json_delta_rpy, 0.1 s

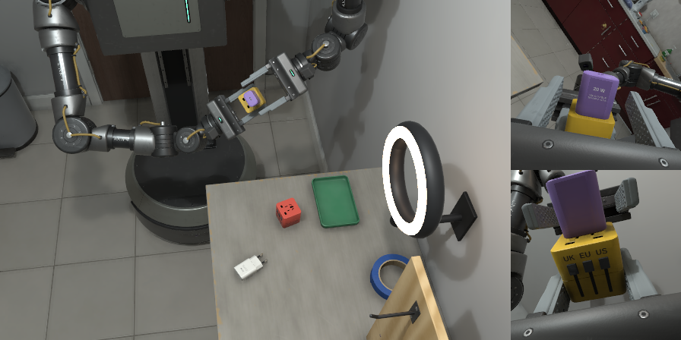R 373 233 987, -18 86 47, 72 44 -53, 49. L 413 222 1031, 32 -89 -31, -72 -44 53, 72. Camera 1277 119 1948, -58 7 -82, 12 99 0

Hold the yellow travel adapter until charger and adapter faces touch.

{"right": {"grip": 0.36}, "left": {"position": {"x": 0.1, "y": -0.4, "z": -0.1}, "rotation": {"roll": 0.2, "pitch": 0.0, "yaw": -0.3}}}
